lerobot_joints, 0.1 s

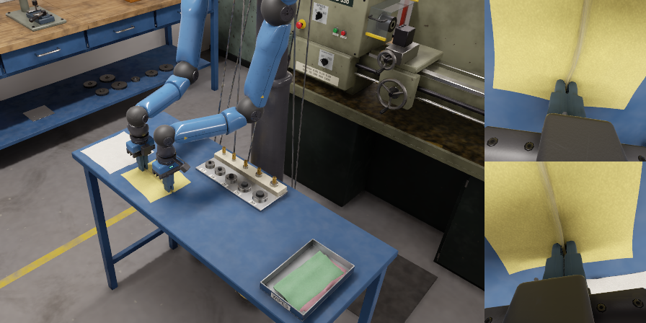R joints -21 12 80 -1 -91 -71, 510 -64 13, 0 0 -100, 100 3 0, 5. L joints -16 9 84 0 -91 -73, 506 102 14, 0 -1 -100, -100 -3 0, 3. Torso joints 796. Base. Camera 1226 1278 1141, -54 -59 -59, -75 66 3
{"right_j1.pos": -20.8, "right_j2.pos": 12.0, "right_j3.pos": 79.9, "right_j4.pos": -0.7, "right_j5.pos": -90.8, "right_j6.pos": -71.0, "right_grip.pos": 6, "left_j1.pos": -15.8, "left_j2.pos": 9.1, "left_j3.pos": 83.8, "left_j4.pos": 0.0, "left_j5.pos": -91.5, "left_j6.pos": -72.6, "left_grip.pos": 3, "t1.pos": 795.8, "forward.pos": 0.0, "left.pos": 0.0, "turn_left.pos": 0.0}

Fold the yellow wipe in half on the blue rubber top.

{"right_j1.pos": -20.6, "right_j2.pos": 12.2, "right_j3.pos": 79.6, "right_j4.pos": -0.4, "right_j5.pos": -90.2, "right_j6.pos": -71.2, "right_grip.pos": 8, "left_j1.pos": -15.9, "left_j2.pos": 9.5, "left_j3.pos": 83.3, "left_j4.pos": -0.4, "left_j5.pos": -91.6, "left_j6.pos": -72.4, "left_grip.pos": 0, "t1.pos": 795.5, "forward.pos": 0.0, "left.pos": 0.2, "turn_left.pos": 0.0}
